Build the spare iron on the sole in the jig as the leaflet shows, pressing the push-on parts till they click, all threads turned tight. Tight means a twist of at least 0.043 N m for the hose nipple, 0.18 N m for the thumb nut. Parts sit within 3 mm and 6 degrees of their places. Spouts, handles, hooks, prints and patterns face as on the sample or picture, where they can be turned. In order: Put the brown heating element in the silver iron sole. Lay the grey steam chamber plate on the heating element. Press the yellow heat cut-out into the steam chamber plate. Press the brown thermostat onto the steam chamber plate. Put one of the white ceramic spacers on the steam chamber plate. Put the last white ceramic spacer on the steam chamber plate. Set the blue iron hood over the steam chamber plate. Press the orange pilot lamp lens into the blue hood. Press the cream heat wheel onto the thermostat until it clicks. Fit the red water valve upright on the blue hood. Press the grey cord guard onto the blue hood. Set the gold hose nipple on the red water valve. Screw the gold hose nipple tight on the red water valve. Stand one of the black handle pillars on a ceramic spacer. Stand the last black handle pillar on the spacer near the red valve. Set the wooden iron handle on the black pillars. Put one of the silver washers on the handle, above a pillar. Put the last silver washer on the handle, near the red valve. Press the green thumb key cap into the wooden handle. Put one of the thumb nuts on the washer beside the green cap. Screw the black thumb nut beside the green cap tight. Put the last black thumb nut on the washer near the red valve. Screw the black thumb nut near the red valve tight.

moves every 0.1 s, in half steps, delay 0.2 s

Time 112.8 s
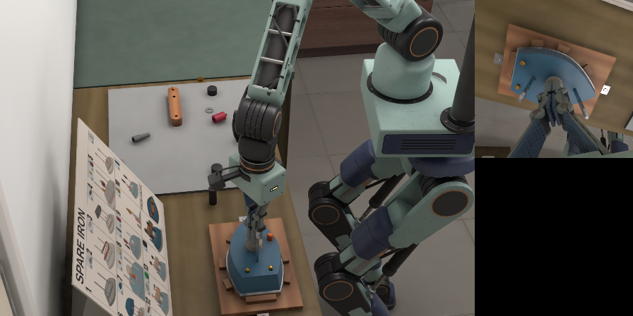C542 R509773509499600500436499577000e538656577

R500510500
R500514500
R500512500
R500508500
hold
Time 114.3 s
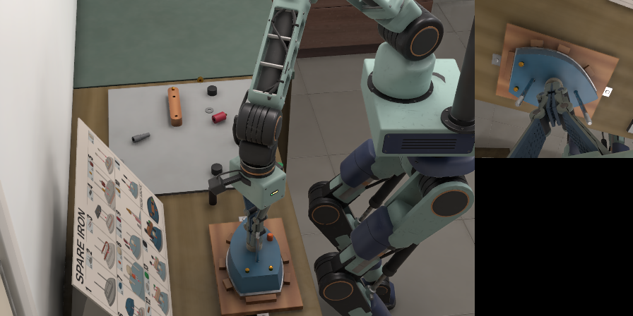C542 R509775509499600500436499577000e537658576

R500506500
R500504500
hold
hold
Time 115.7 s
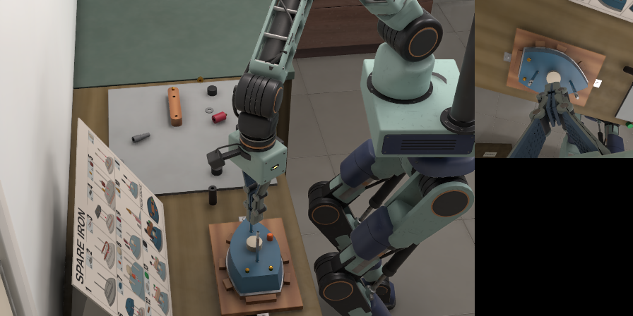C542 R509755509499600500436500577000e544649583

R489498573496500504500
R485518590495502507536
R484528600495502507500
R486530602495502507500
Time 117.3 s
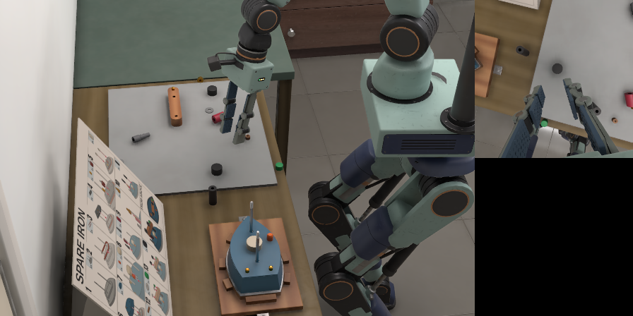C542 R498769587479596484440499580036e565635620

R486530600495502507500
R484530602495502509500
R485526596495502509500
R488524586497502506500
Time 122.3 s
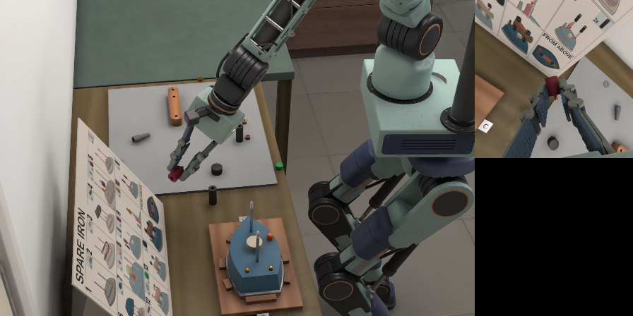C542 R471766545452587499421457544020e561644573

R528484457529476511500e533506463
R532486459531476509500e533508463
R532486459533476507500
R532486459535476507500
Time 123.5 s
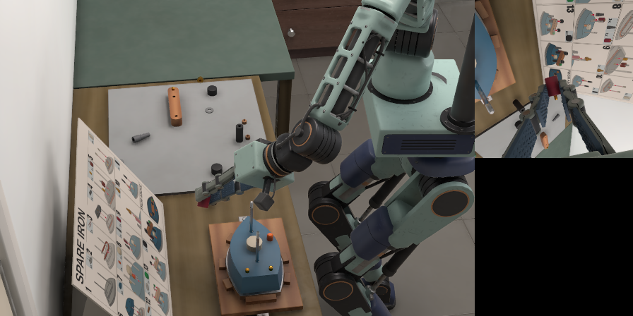C542 R489755516433568528427443462020e575653551

R530486459536484501500
R532486457538484500500
R532484459538484500500
R532484459538484498500
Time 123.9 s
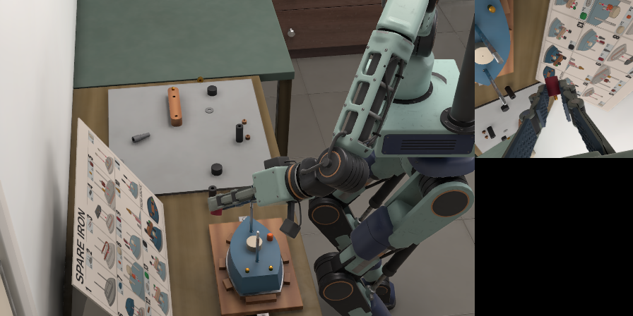C542 R496752507428559536434457439020e578660544

R530486461538486498500
R530486459538488498500
R530488459538488498500
R527498463534490499500
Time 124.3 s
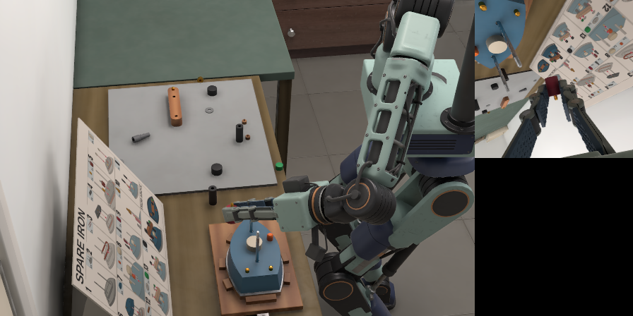C542 R502749498424548544441478422020e581669536

R521516472528492497500
R512544483518494498500
R505564491508496499500
R502578496
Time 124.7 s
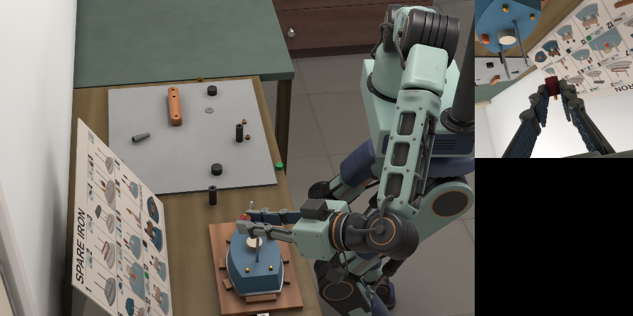C542 R508750491422539549446498416020e582680529

R502572498500500500500
R500554500
R500532502
R500512502
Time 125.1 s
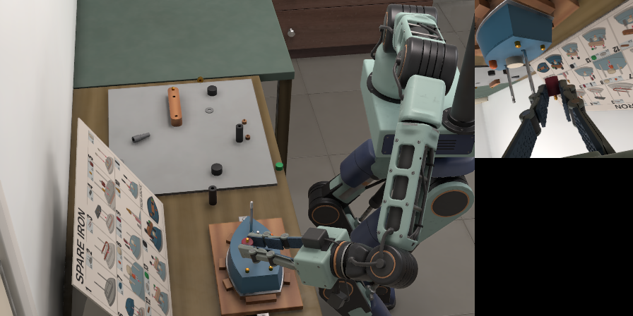C542 R508765490422537550447500415020e582690524

R500504500
hold
hold
R500510500
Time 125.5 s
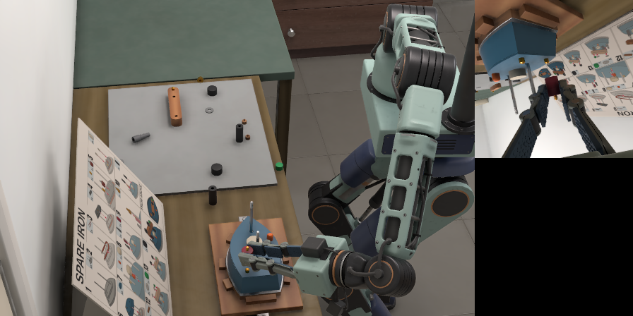C542 R508768490422538549447500415020e582691524

R502520500
R502526500
R502526500
R500522500500500498500
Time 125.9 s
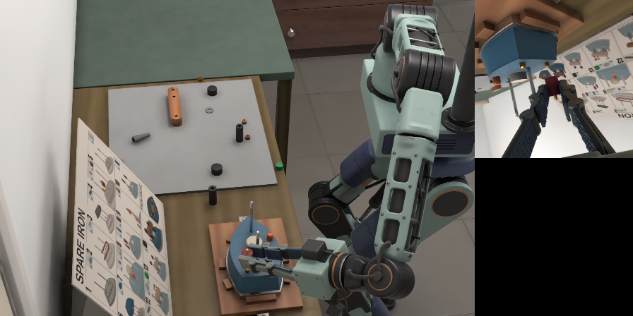C542 R508771490422538549447500415020e581693523

R498518500502500496500
R498512500501500494500
R500510500501500494500
R500510500501500494500
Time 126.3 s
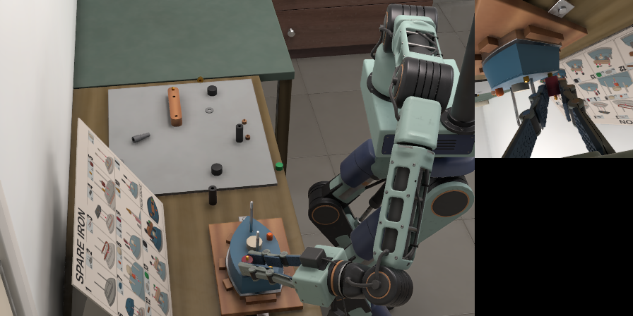C542 R508775490422538550447502415020e581695523

hold
hold
R500514500
R500518500
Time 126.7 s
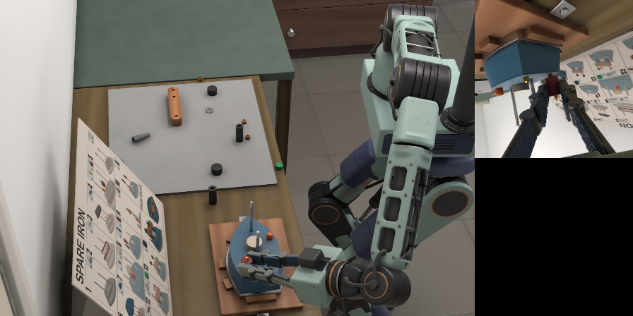C542 R508775490423539550447503415020e580696523

R500522502
R500526502
R500528502
R500524500
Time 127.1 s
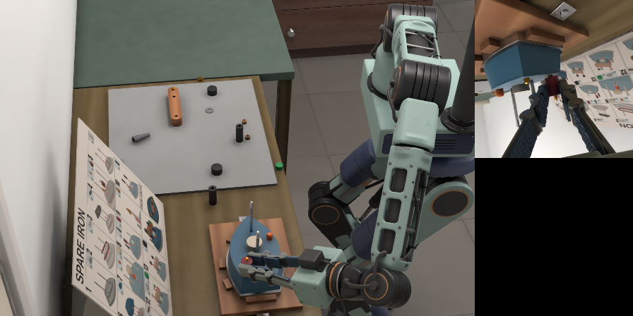C542 R508776490423539550447503415020e580697522

R500526500
R500524502
R500520502498498496500
R500516502
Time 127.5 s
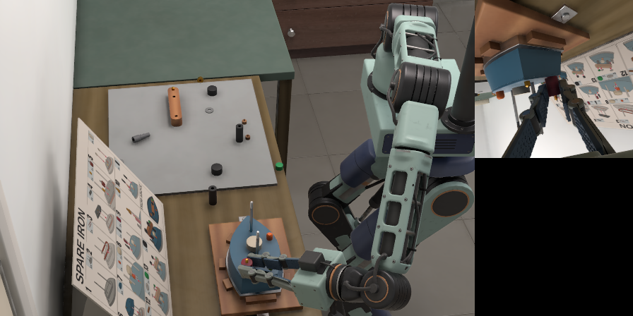C542 R508776490423538550447503416021e580698522

R502508502496500498500
R502502502496500500500
R502496500498500502500
R500494500498500502500
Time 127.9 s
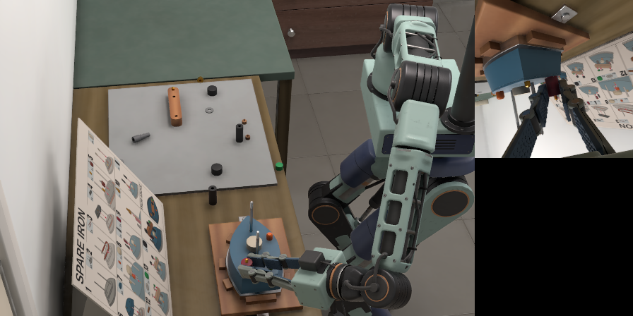C542 R508776490422539549447502415020e581696523

R500492500
hold
hold
hold
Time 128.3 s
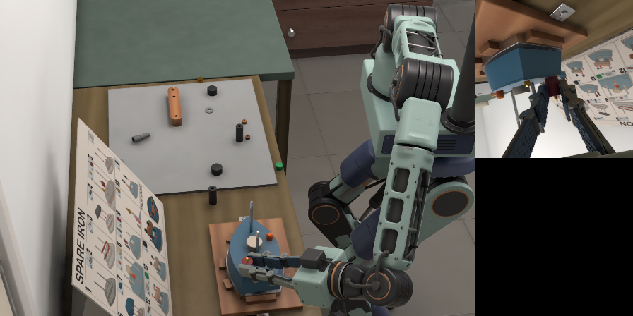C542 R509775490422539549447500415020e581695523

R500502500
R500504500500500502510
R500504500500500502505
hold
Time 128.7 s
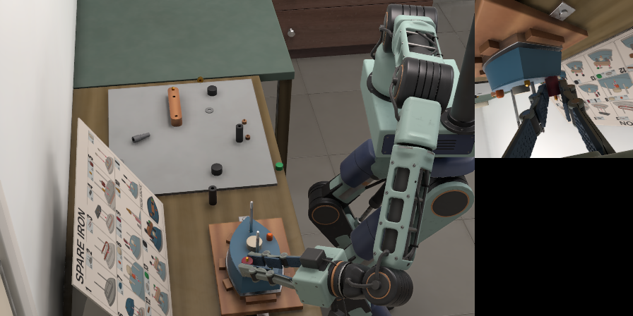C542 R508776490422538549447500415022e581695523

hold
R500500500
R500488500
R500470500
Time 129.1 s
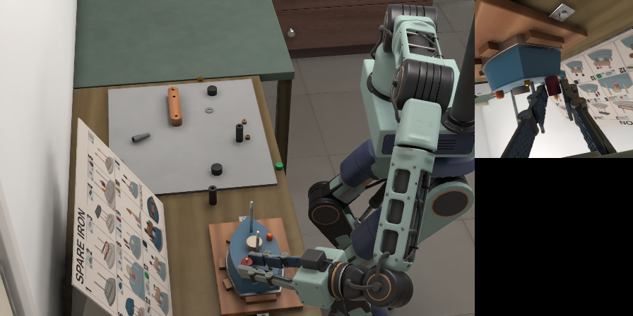C542 R508776490421538549447500415026e581696523

R500444500
R500424500
R500412502
R497416506498502500500
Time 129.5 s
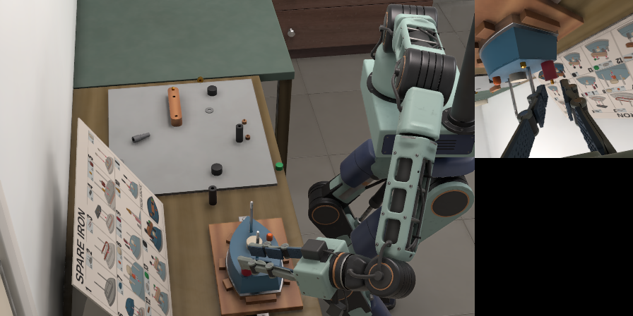C542 R508765490421538549447500415026e582688525

R490434519490504501500
R479460536482508500500
R469488551474510501500
R464510562468512501500
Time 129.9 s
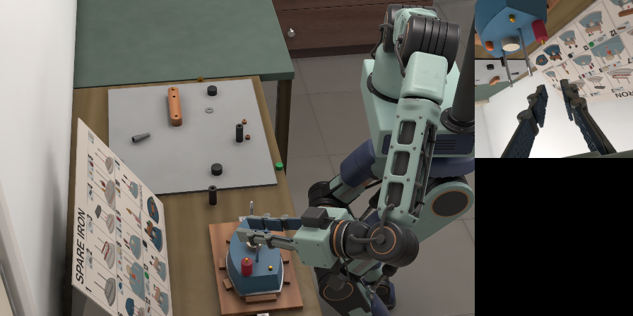C542 R506751494423542548445494417026e581675532

R462520568464514501500
R460520568464516499504
R460520566464516498500e486454542
R460518566466516497500e486458542
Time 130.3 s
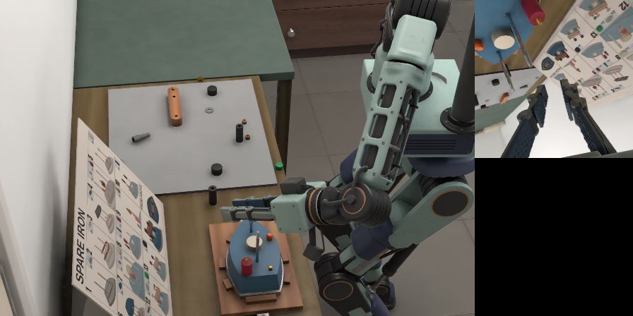C542 R498754508427553543437473427026e577663541

R462518566466518499500
R462520568466520497500
R462518566468520497500
R460518568468520497500
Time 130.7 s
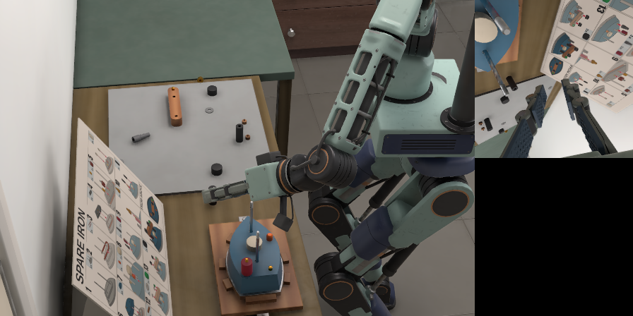C542 R490758523433564537429457445030e574654550

R460520568467520495500
R460518566467522495500
R462518566467522495500
R462518566469522495500
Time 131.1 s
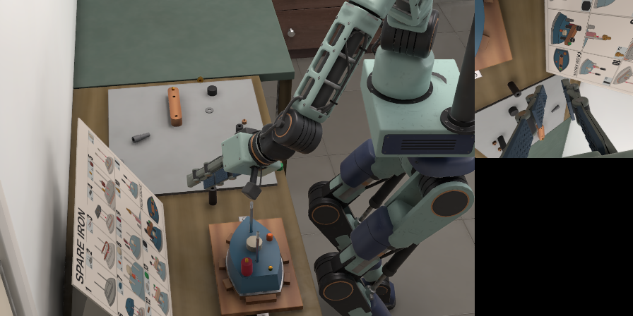C542 R481762538440574530420448469030e569649559

R462518566471524495500
R460520568471524493500
R460518568471524493500
R461518570471526493500
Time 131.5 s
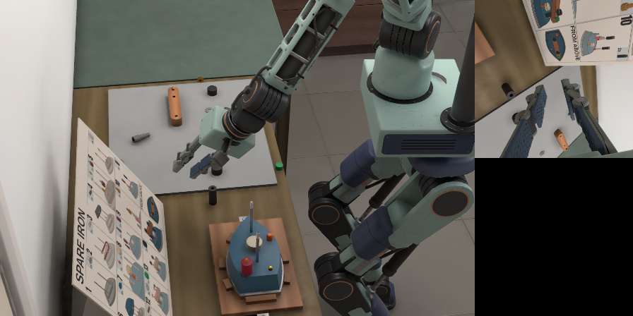C542 R473767552448582522415447495030e562646568

R462518566473526491500
R460518564473526491500
R458518568473526491500
R462518568475526488500
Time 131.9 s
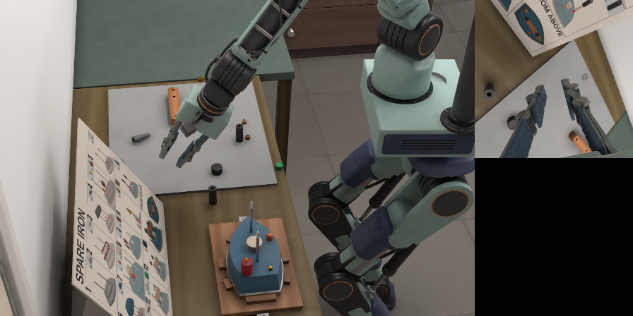C542 R464771567457589513414455523030e552646579

R462518566475528488500
R460520568477528488500
R461520570477528488500
R462520568477528486500
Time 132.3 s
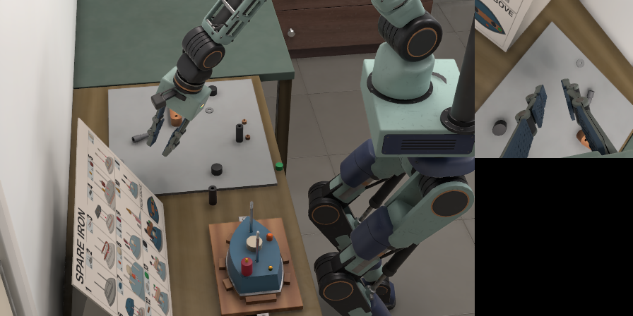C542 R456775581466594504418468548030e540648595

R460518568477530486500
R460518568479530486500
R464518564483528486500
R466516560485526485500
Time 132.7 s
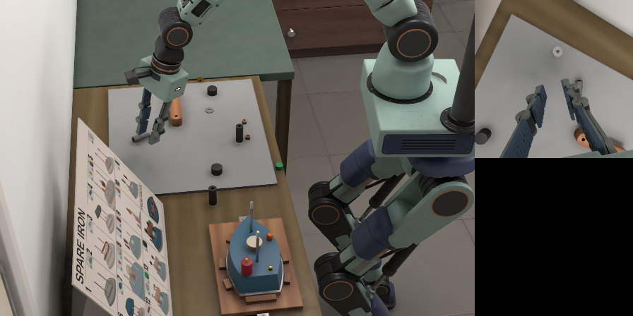C542 R447779596476597495429486569030e531655610

R474512545487520489500
R485508528491512495500
R493504511496506498500
hold
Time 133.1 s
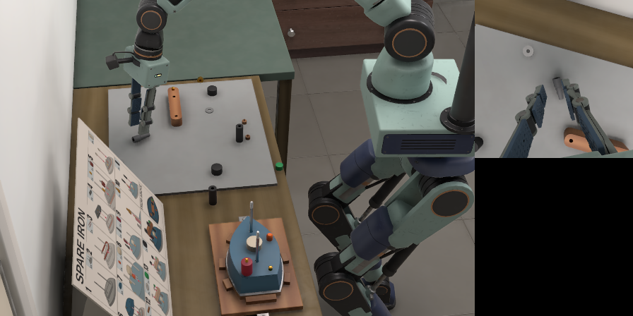C542 R442782606483598488439499579030e525662619

R500500500
hold
hold
R500510500
R500520500
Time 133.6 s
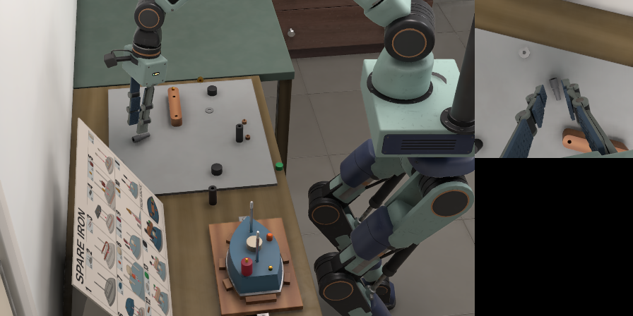C542 R442782606483598488440500580030e524663619

R500534500500500502500
R500540500
R500530500
R500516500
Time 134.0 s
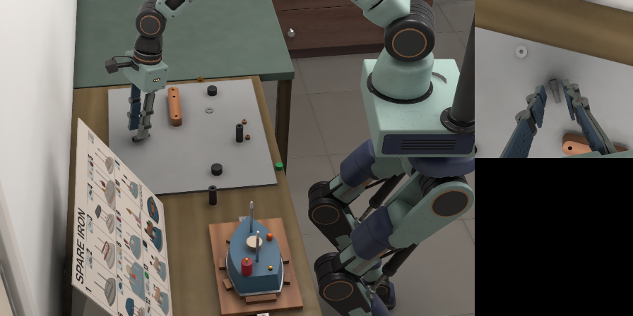C542 R442788606483598488440499580030e522665620

R500506500
hold
hold
R500500500498500500477
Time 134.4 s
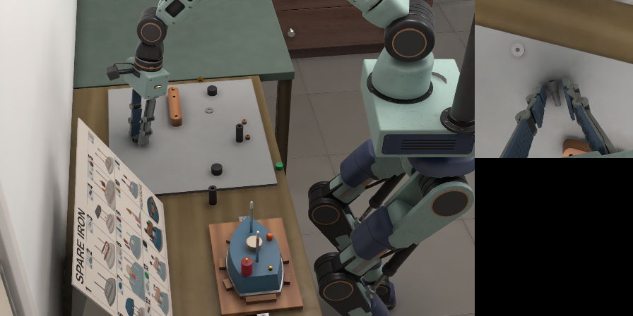C542 R442791606483598488440499580030e521667620

hold
hold
hold
hold
hold
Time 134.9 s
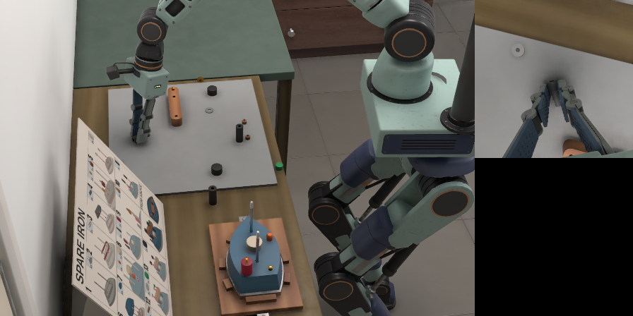C542 R442791606483598487440500580015e521667620

hold
hold
R500492500
R502482498502500500500
R507470489504496504500
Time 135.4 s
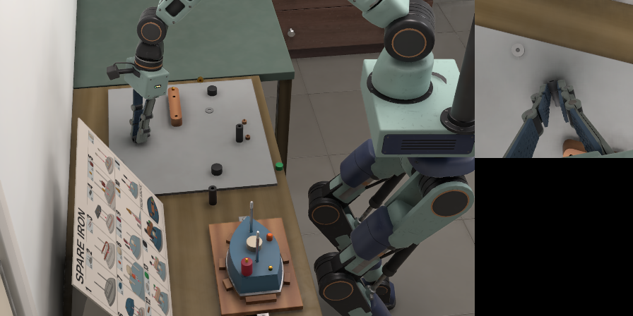C542 R442790606483598487440500580015e522666620

R514464479507492507500
R527464463511484511500
R535470450517478514500
R540474440522474516500
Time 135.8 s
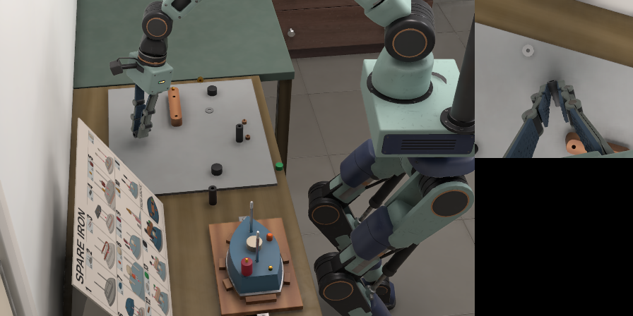C542 R445783602478597491435492575015e527659616

R544474435524474516500
R544474437524474516500
R544476435526474516500
R544478437526474516500
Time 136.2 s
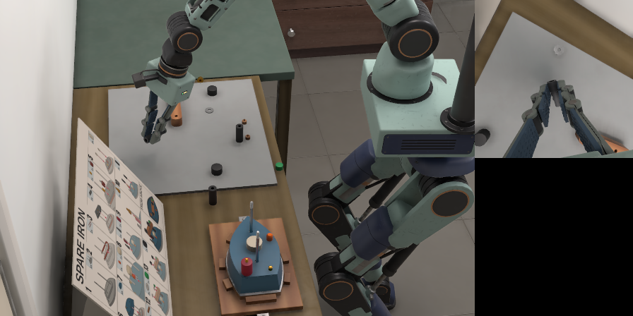C542 R454777589467594501424472559015e538649600

R542476438527474513500
R542474438527474513500
R542476436527476513500
R544476435529476511500
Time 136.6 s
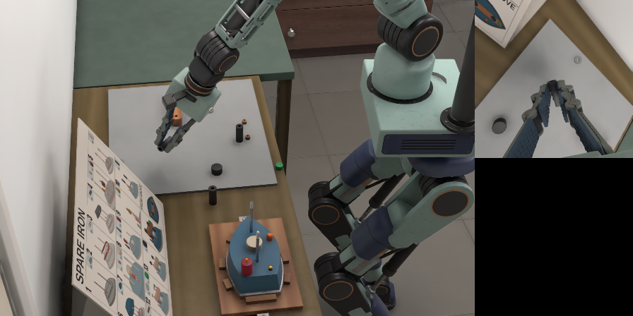C542 R463772575455589512419454535015e552645580

R546476433531476511500
R544476433531478511500e577512428
R544476433531478511500
R544474433531478511500
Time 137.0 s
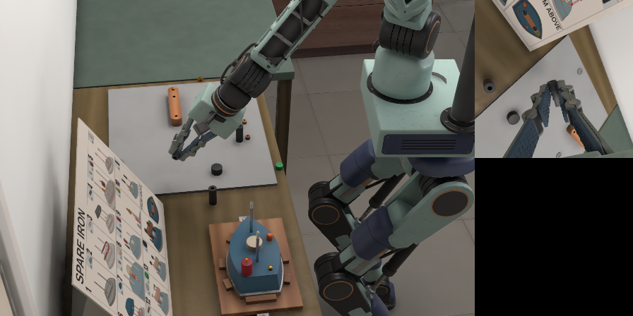C542 R473767562445581521419442510015e568646564

R542474436533480509500
R544476435535480509500
R544478435535480507500
R546476435535480507500
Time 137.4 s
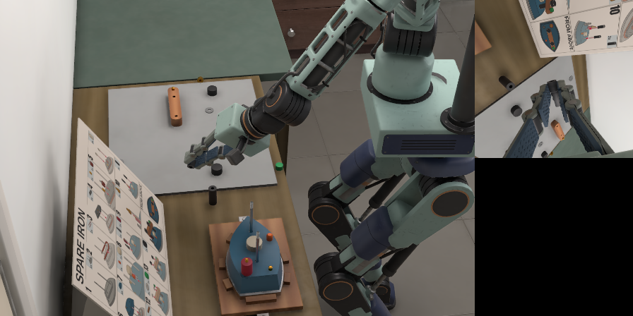C542 R482761548436570531424438483015e581649555

R542476438535484507500
R544476435535484507500
R544476435537484504500
R542476440537486504500
